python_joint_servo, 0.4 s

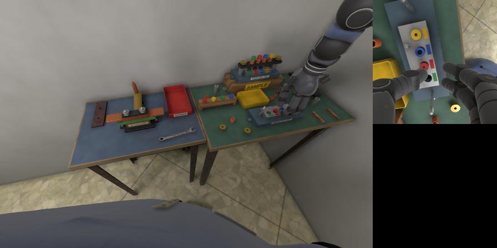R joints 127 46 -126 121 -71 17 -33, 655 -283 99, 0 0 -100, -97 -22 0, 24, tips 0 -24 177, 15 23 178, -15 23 178. Torso joints 547. Base. Camera 126 14 554, 57 16 -80, 27 -96 -1
arm.servo_j([2.210, 0.803, -2.198, 2.109, -1.237, 0.288, -0.579])
arm.gripper.move(0.024)
arm.move_thumb(0.000, -0.024, 0.177)
arm.move_index(0.015, 0.023, 0.178)
arm.move_middle(-0.015, 0.023, 0.178)
torso.move(0.547)
base.move(0.000, 0.000, 0.000)

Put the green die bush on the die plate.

arm.servo_j([2.206, 0.789, -2.195, 2.042, -1.249, 0.313, -0.621])
arm.gripper.move(0.028)
arm.move_thumb(0.000, -0.026, 0.177)
arm.move_index(0.015, 0.025, 0.178)
arm.move_middle(-0.015, 0.025, 0.178)
